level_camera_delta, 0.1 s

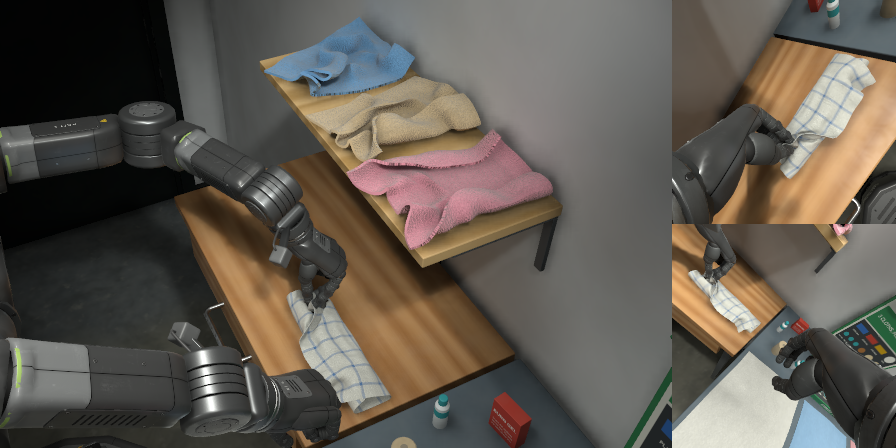R -50 803 496, 0 100 0, 80 0 60, 20, tips 15 29 124, 24 64 125, 6 65 125, -10 40 66, -21 39 60. L -44 934 831, -24 97 -1, -97 -24 -4, 0, tips 15 -41 125, 24 -51 126, 4 -48 126, -10 -40 60, -21 -41 54. Base. Camera 1771, 0 68 73, 100 1 0

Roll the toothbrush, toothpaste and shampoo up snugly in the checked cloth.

R500500500t500501500i500500500m500500500r500499499l500500500 L498499501500500496500t501481493i498507497m501509495r500500497l500500498 B500500500
